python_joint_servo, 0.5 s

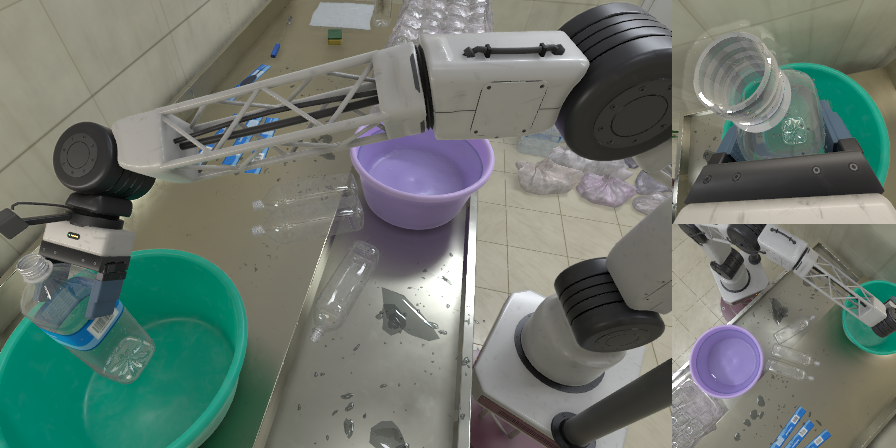R joints -35 -8 61 52 55 68 -92, 676 642 357, -26 75 -61, 94 33 1, 73. Camera 233 645 814, 39 -52 -76, -81 -59 -1
arm.servo_j([-0.619, -0.146, 1.063, 0.912, 0.959, 1.187, -1.614])
arm.gripper.move(0.073)

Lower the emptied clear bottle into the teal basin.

arm.servo_j([-0.632, -0.106, 1.150, 0.922, 1.016, 1.097, -1.731])
arm.gripper.move(0.068)
